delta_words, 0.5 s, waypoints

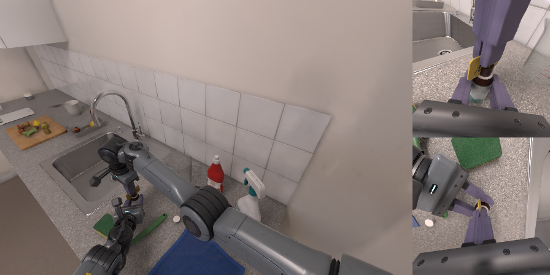R -295 575 421, 0 100 0, -83 0 55, 1. L -294 639 426, -15 34 93, 99 0 16, 34. Base. Camera 693, 0 60 80, 100 0 0

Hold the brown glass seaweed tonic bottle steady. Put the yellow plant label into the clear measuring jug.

R up 15 tipaway 0 close 1 L down 15 near 2 tipnear 2 close 34 B500500500
